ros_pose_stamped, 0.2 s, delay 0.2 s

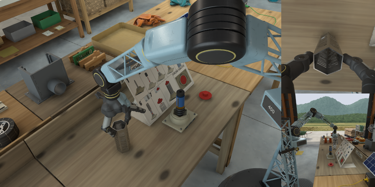R 728 -235 148, 0 0 -100, -78 -63 0, 57, tips 0 -42 176, 30 124 157, 0 39 178, -30 124 157. Base. Camera 698 495 927, -8 -76 -64, -98 18 -9
pose: {position: {x: 0.7277, y: -0.2348, z: 0.1475}, orientation: {x: -0.902, y: 0.431, z: 0.003, w: 0.001}}
gripper: {position: 0.0574}
thumb: {thumb_x: 0.0000, thumb_y: -0.0418, thumb_z: 0.1759}
index: {index_x: 0.0303, index_y: 0.1245, index_z: 0.1571}
middle: {middle_x: 0.0000, middle_y: 0.0389, middle_z: 0.1783}
ring: {ring_x: -0.0303, ring_y: 0.1243, ring_z: 0.1573}
base: {forward: 0.0000, left: 0.0000, turn_left: 0.000}

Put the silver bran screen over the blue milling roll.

pose: {position: {x: 0.7276, y: -0.2349, z: 0.1481}, orientation: {x: -0.902, y: 0.431, z: 0.002, w: 0.001}}
gripper: {position: 0.0370}
thumb: {thumb_x: 0.0000, thumb_y: -0.0184, thumb_z: 0.1701}
index: {index_x: 0.0303, index_y: 0.1175, index_z: 0.1631}
middle: {middle_x: 0.0000, middle_y: 0.0044, middle_z: 0.1674}
ring: {ring_x: -0.0303, ring_y: 0.1173, ring_z: 0.1633}
base: {forward: 0.0002, left: 0.0000, turn_left: 0.000}
